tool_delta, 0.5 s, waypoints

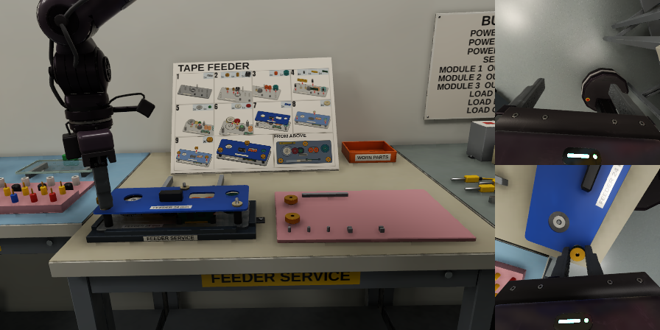R -251 237 575, 0 100 0, 44 0 -90, 24. L -429 149 268, 0 100 0, 65 0 76, 110. Base. Camera 307, -1 31 95, 100 4 0

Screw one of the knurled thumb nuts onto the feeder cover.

R499499502500500627476 L501500500500500500500 B500500500
